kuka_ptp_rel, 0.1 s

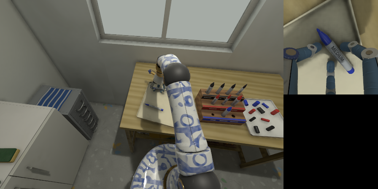R joints -17 61 -10 65 12 56 70, 643 123 22, -1 1 -100, 42 -91 -1, 43, tips 0 -29 147, 26 15 147, -26 15 146. Torso joints 533. Base. Camera 15 161 750, 61 8 -79, 13 -99 0

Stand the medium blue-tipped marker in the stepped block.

GRIP(39.0)
SET_thumb({thumb_x 0.0, thumb_y 3.2, thumb_z -0.1})
SET_index({index_x -3.1, index_y -1.9, index_z 0.8})
SET_middle({middle_x 1.4, middle_y -0.3, middle_z 1.0})
